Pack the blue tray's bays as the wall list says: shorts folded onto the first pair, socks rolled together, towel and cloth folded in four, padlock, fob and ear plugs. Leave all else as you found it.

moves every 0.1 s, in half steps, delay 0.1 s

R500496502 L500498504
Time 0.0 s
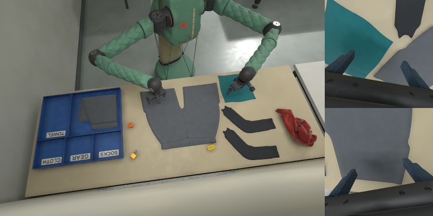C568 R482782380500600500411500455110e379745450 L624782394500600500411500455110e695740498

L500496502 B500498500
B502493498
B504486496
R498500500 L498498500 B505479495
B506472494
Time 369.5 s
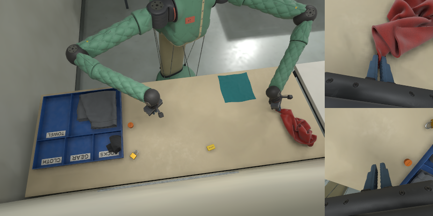C568 R480753344500600500430500428008e374694414 L714808365557577470453500412007e720700484

hold
hold
hold
hold
L502478500502502504490
L502456498504504508500e500478496
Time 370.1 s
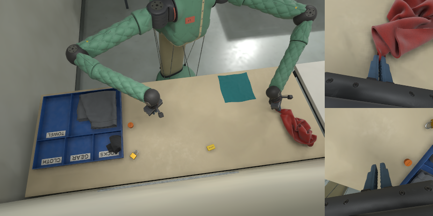C568 R480753344500600500430500428008e374694414 L714808365557577470453500412003e720700484

L504430494506504512500e502460500
L504414492509504514500
L504404490509506516500
L504408490509506516500
L504408488509506516500
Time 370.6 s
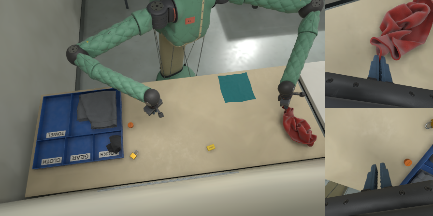C568 R480753344500600500430500428008e374694414 L715787362545585473449500414003e722689488

L502408488511506516500
R500498502 L500406488511508516500
L498408488509508516500e491468486
L499406486509508514500e489466484
L497406484508510512500e487472478
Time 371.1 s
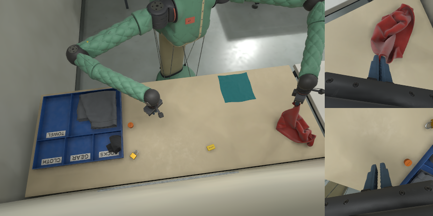C568 R480753344500600500430500428008e374694414 L715762358531593479443500418003e722678491

L497406482508510510500e485476475
L495402480508512510500e481470467
L495404480510512510500
L495400480508512510500
L493404480508512508500
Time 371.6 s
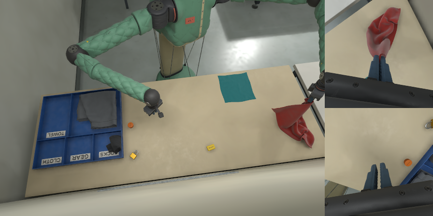C568 R480753344500600500430500428008e374694414 L713736352519597484435501424003e719669487

L491404482508510510500
L489408484508510510500
L490408488508512510500
L488412492508512510500e468472455
L486418499508512508500
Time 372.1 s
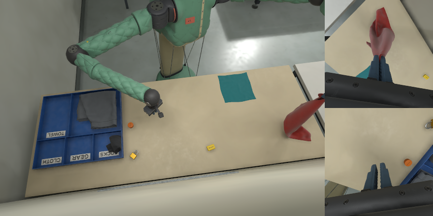C568 R480753344500600500430500428008e374694414 L711711347509599491427500432003e713661480

L480418501506514506500
L474420503504514504500
L466424503504514502500
L456424502504516502500
L446428502504516502500
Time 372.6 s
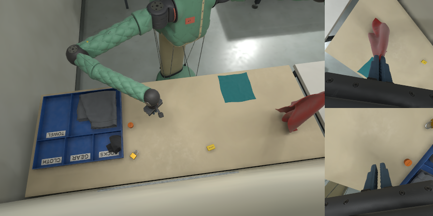C568 R480753344500600500430500428008e374694414 L703690346504600495419500442003e708652476

L438428504502514502500e467468469
L428430505502514502500
L426434509504514502500
L420436509504516502500
L416438509502516502500
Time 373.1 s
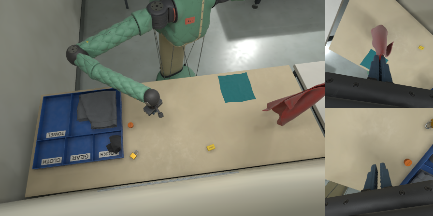C568 R480753344500600500430500428008e374694414 L684671347502600498411501454003e702643472

L418442511502514504500
L428452511502512504500e467478469
L448466510502508502500
L464476509502506500500
L482488509
